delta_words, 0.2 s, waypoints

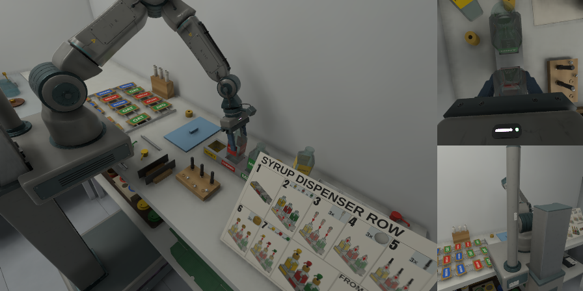R 110 530 645, 25 94 -23, -67 -1 -74, 58. Base. Camera 648, 4 64 76, 100 -6 0

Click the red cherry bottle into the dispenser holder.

R down 5 close 10 B500500500
